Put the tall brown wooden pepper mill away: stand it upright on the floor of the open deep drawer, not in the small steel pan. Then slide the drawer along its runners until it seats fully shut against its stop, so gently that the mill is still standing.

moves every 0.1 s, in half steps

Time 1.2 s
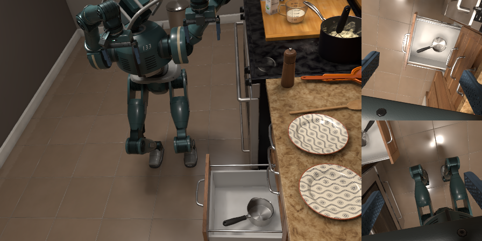C542 R419669526501600499400501510110e379645582 L498668547500600501600500491110e524648609

hold
L508502499
L518502497
L542506495502496500500e503502508
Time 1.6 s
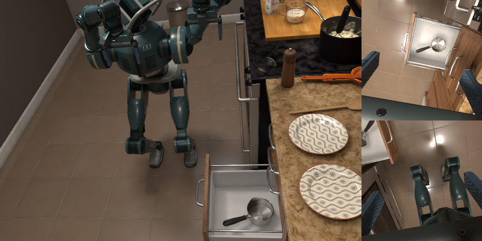C542 R419669526501600499400501510110e379645582 L501668547500600501600500491110e524649609

L567508493502494500500e501500514
L589510492500492500500e507506515
L603512491498492500500e513512511
L609514494496488498500e521520512
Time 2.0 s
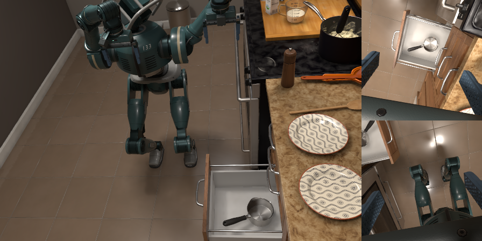C542 R419669526501600499400501510110e379645582 L520671545500600501600500497110e526650612

L612514498490484495500e527526514
L612512502486482493500
L612510504484480493500
L610508504484480495500e515516521
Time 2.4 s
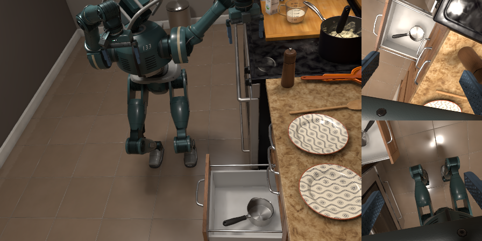C542 R419669526501600499400501510110e379645582 L543673546504600492599497510110e532656615

L612508504482482497500e511512519
L612506506482486497500
L612508506484488499500
L606506506486488501500
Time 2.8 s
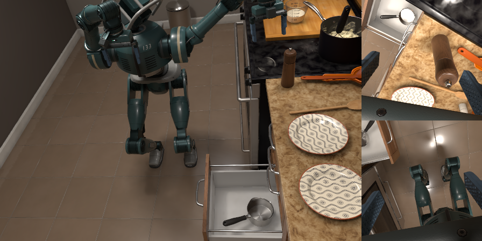C542 R419669526501600499400501510110e379644582 L566675547506598481598499521110e535660616

L596504507488490499500
L574502505490494499500
L550500502494496500500
L526500500496496498500
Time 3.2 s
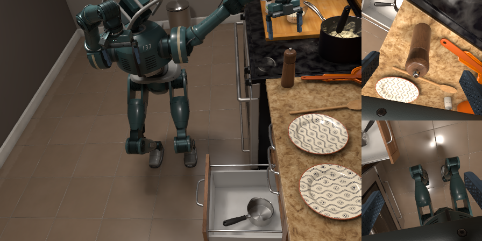C542 R419669526501600499400501510110e379644582 L580675548506597475597500525110e537662612

L510500501498498498500
hold
hold
L498500498
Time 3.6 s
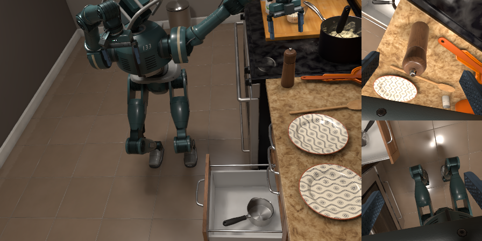C542 R419669526501600499400501510110e379644582 L581675548507596474597500526110e537663612

hold
hold
L498498498
hold
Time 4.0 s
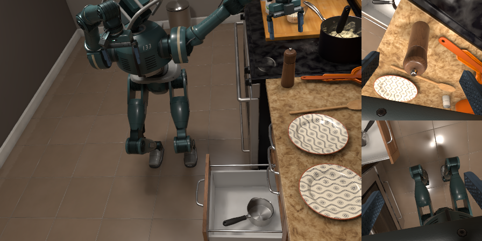C542 R419669526501600499400501510110e379644582 L580675548507596474597500526110e537663612

hold
hold
L503508492500500500470
L503518484
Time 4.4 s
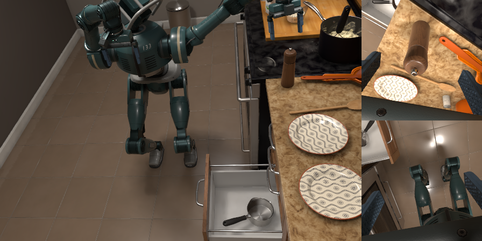C542 R419669526501600499400501510110e379644582 L580676547507596474597500526107e537663612

L504532470
L505544462
L507554458
L507556460e511516485
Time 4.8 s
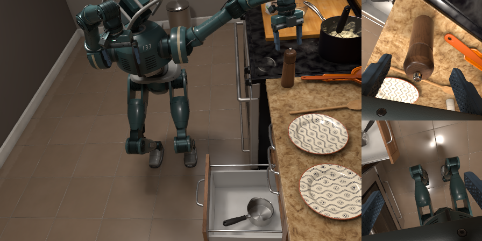C542 R419669526501600499400501510110e379644582 L582686539507596474597500526080e539666609

L506552466e509514489
L504546474500500500500
L503546480
L503546484500500500485
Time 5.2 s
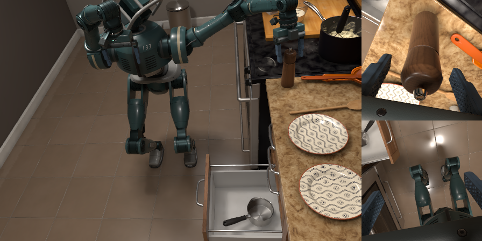C542 R419669526501600499400501510110e379644582 L582696534507597475597500526080e541670607

L503536488
L503526492
L500514496
L500506500
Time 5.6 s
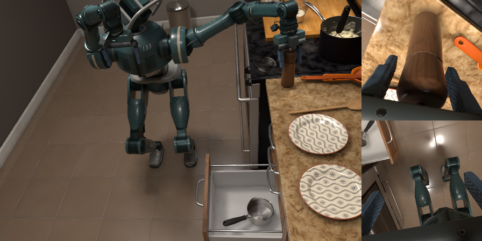C542 R419669526501600499400501510110e379644582 L583701532507597475597500526065e543673608

hold
L500500500500500500460
L500500500500500500460
L500500500500500500460
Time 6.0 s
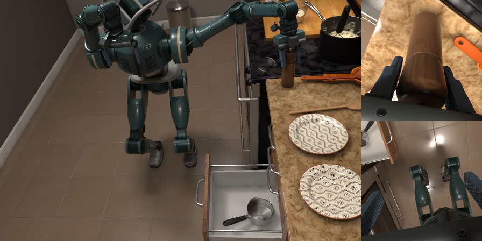C542 R419669526501600499400501510110e379644582 L583701533507597475597500526048e543673608

L500498500500500500460
L500500500500500500490
L500500500500500500490
L500500500500500500490
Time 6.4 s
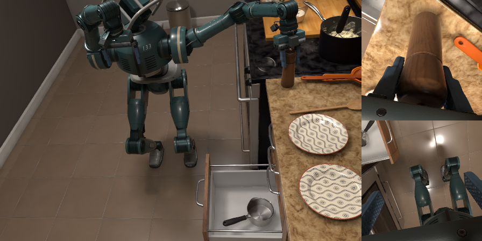C542 R419669526501600499400501510110e379644582 L583701533507597475597500526047e543673608

hold
hold
hold
hold
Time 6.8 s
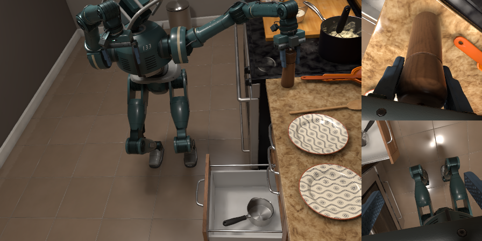C542 R419669526501600499400501510110e379644582 L583701533507597475597500526047e543673608

hold
hold
L502500502
hold
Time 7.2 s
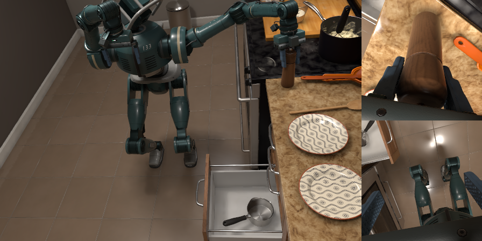C542 R419669526501600499400501510110e379644582 L583701533507597475597500526047e543673608

hold
hold
R500496500 L500496500
R500484500e500486500 L500484500e498482500
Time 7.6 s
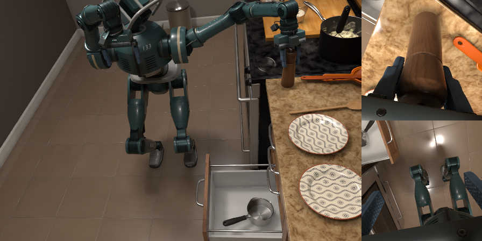C542 R419668526501600499400501510110e379645582 L583700533507597475597500526047e543673608

R500470500e500466500 L500468500e498464502
R500454500e500456500 L500452502e498452500
R500446500e504458496 L500442500e496450496
R500448500e504460496 L500444500e496452496
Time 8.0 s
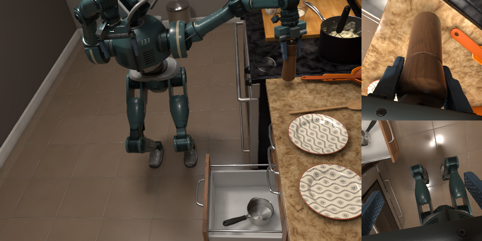C542 R419658526501600499400501510110e380637582 L583690533507597475597500526047e543664607

R498452500e502460498 L500450500e498454498
R500458500e500458500 L500458502e500458500
R500458500e500456500 L500458500e500456500
R500460500e498456502 L500458500e500458500
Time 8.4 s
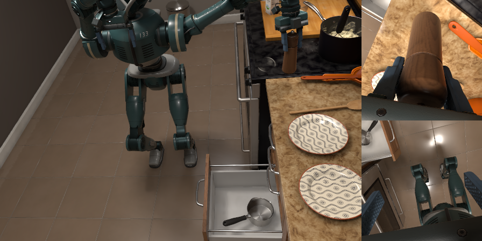C542 R419650526501600499400501510110e380628581 L583682533507597475597500526047e542655607

R500460500e498456502 L500458500e500458500
R500468500e494452506 L498468500e504464504
R500484500e494466506 L498484500e504478506
hold
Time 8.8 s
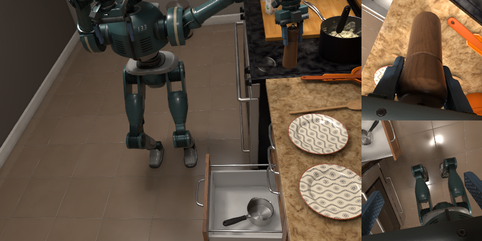C542 R419644526501600499400501510110e379620582 L583676533507597475597500526047e543648608

hold
hold
hold
L488494505500504500500
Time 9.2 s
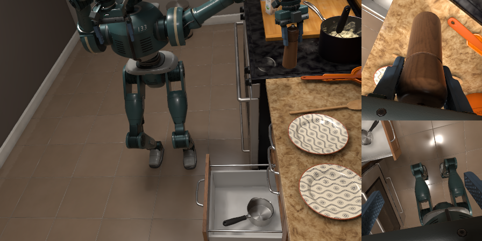C542 R419644526501600499400501510110e379620582 L583676533507597475597500525047e543648608

L473494508500510500500
L447490514500518500500
L422490519500524500500
L404492521500532500500e503508548
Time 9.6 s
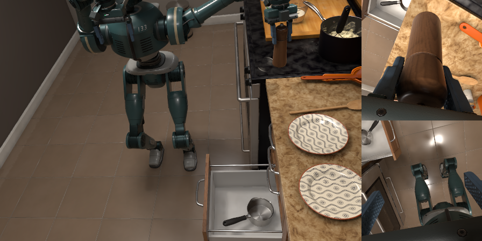C542 R419644526501600499400501510110e379620582 L570674536504596474599500512047e544649614

L396496521500536502500e501510544
L399506517502538502500e504514532
L403516513502538500500e504516522
L411526506500540500500e507520515
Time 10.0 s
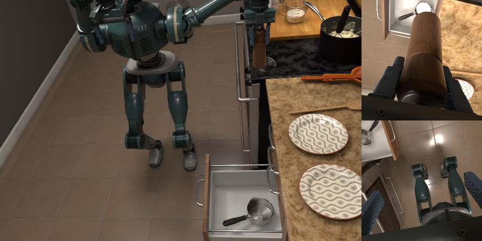C542 R419644526501600499400501510110e379619582 L552676539497597474599500488047e544652622

L418534500500540502500
L428544493500538502500
L437554487500538500500
L445562482500538500500
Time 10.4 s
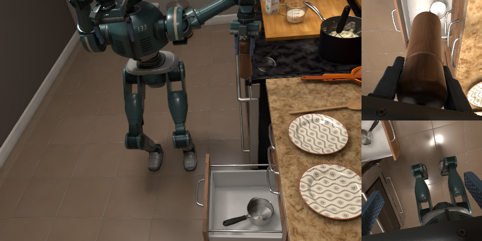C542 R419644526501600499400501510110e379619582 L535686537489596476591500458047e547658622

L453568479500538500500
L458576475500538500500
L458580469500538500500
L458582465500538500500
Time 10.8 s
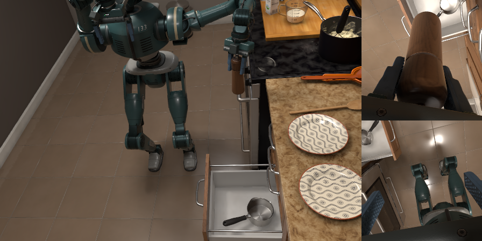C542 R419644526501600499400501510110e379619582 L526703531483596480576500435047e549665616

L461580461500538500500
L463580457500538500500
L463578453500538500500
L461576451500538500500
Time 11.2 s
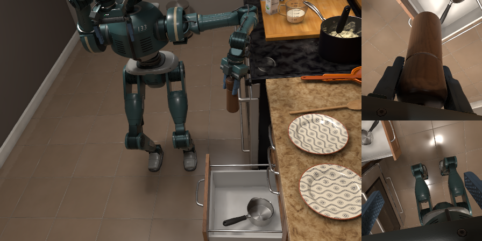C542 R419644526501600499400501510110e379619582 L518720522478596486555500416047e551677604

L464574447500538500500
L464572441498538500500
L464572437498538500500
L465572433498538498500
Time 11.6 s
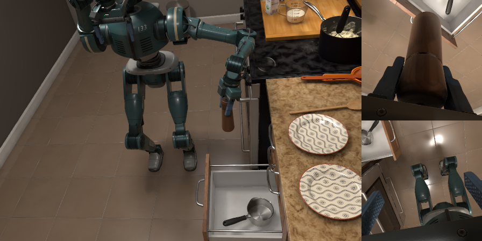C542 R419644526501600499400501510110e379619582 L511736510474596492529500404047e546696587

L465570431500536498500
L465568425500536500500
L468566421498538500500
L470564420498538500500
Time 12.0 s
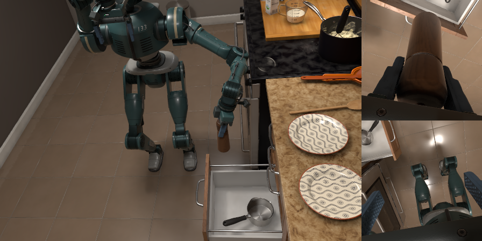C542 R419644526501600499400501510110e379619582 L503750495473596500502500400047e534708570

L472562418498536500500
L476556420498532500500
L479548426498528498500
L486532447498520498500
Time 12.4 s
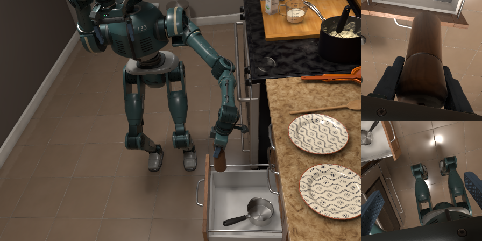C542 R419644526501600499400501510110e379619582 L498762480474596506479501402047e516710553

L492518465498512498500
L501506484
hold
hold
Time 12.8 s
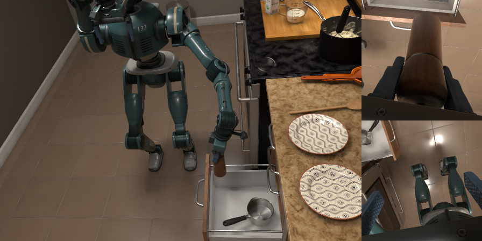C542 R419644526501600499400501510110e379619582 L497764477474596506476500403047e510708548

hold
hold
R500504500e500506500 L500502500
R500510500e500514500 L500510500e502510500
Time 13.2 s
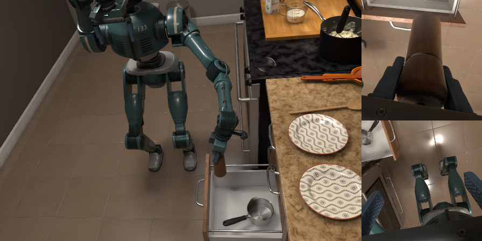C542 R419644526501600499400501510110e379620582 L497764477474596506476500403047e510708548

R500520500e500522500 L500520500e502520500
R500530500e500530500 L500528500e502528500
R500538502e500538500 L500536500e502536500
R500544502e498542502 L500542500e500542500
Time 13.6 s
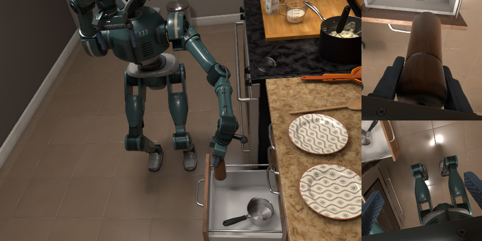C542 R419650526501600499400501510110e379626582 L497770477474596506476500403047e510714548

R500550500e496542504 L502550500e498546500
R500552500e496540504 L500552500e496546500
R500546500e498540502 L500546500e498544500
R500542500e500542500 L500540500e500542500
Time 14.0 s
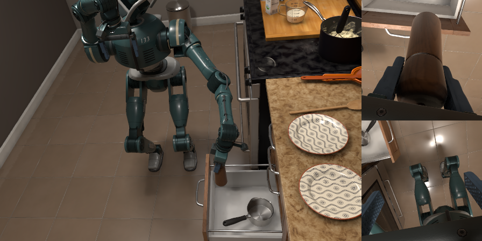C542 R419661526501600499400501510110e378634583 L497781477474596506476500403047e509723548

R498542500e500542500 L500540500e502542500
R500544500e500544500 L500542500e502542500
R500544502e498542500 L500542500e500542500
R500542502e500544500 L502540500e500542500
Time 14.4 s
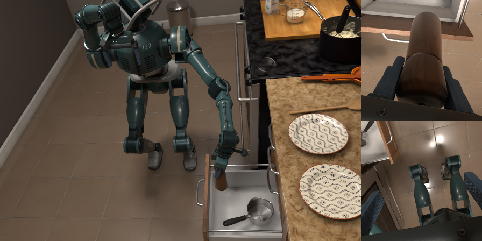C542 R419670526501600499400501510110e378643583 L497790477474596506476500403047e510732548

R498542500e500544500 L500542500e500544500
R500542500e502544500 L500540500e500544500
R500544500e500544500 L500542500e500544500
R500542500e500544500 L500540500e500542500
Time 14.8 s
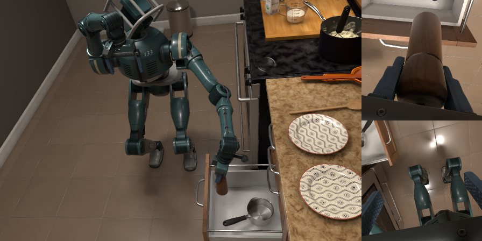C542 R419680526501600499400501510110e378652583 L497800477474596506476500403047e509741548

R500540500e500544498 L500540500e502542500
R500544500e500542500 L500542500e500542500
R500544500e500542500 L500540500e500542500
R500544500e500542500 L500542500e500542500
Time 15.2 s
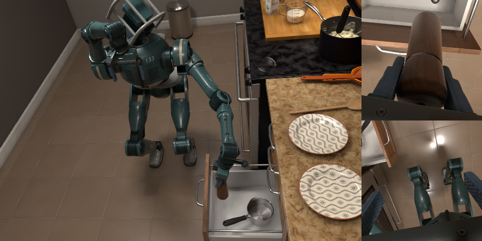C542 R419689526501600499400501510110e378661583 L497808477474596506476500403047e509750548

R500540502e500544500 L500540500e502542500
R500542502e500544500 L500542500e502542500
R500540500e500544500 L500540500e500544500
R500542500e500542500 L500540500e500542500
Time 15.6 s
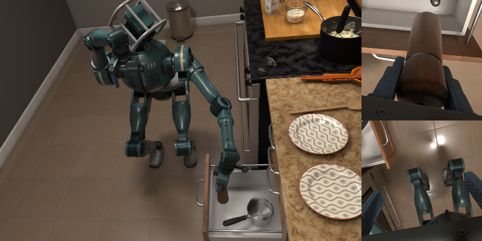C542 R419697526501600499400501510110e378670583 L497817477474596506476500403047e510759548

R500544500e500542500 L500542500e500542500
R500544500e500542500 L500544500e500542500
R500540500e502542500 L500540500e500542500
R500540500e500542500 L500538500e500540500
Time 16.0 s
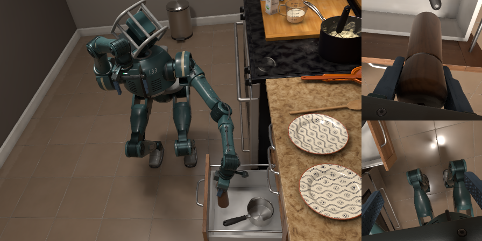C542 R419706526501600499400501510110e378679583 L497826477474596506476500403047e510768548

R500542500e500542500 L500540500e500540500
R500542500e500542500 L500540500e500542500
R500536500e502544498 L502536500e502540500
R500530502e506546496 L500528500e504538500
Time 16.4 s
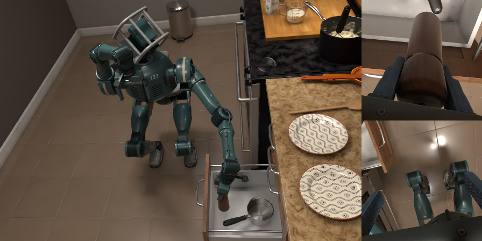C542 R419714526501600499400501510110e378688583 L497835477474596506476500403047e510777548

R500522500e506536496 L500518500e504528500
R500512500e504520498 L500510500e502516500
hold
hold
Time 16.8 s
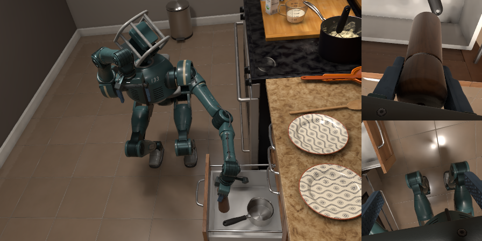C542 R419717526501600499400501510110e379693582 L497836477474596506476500403047e510781548

hold
L500510506
L499522516500502500500
L500544530
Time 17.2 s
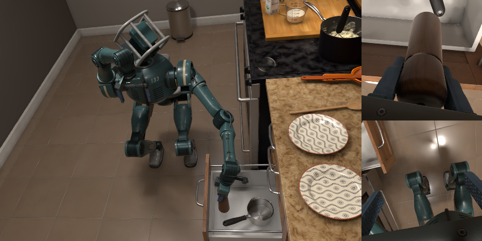C542 R419717526501600499400501510110e379693582 L497839479474596506476500403047e511782550

L501562540500502500500
L503582546500504500500
L501594544
L499600538500504500500
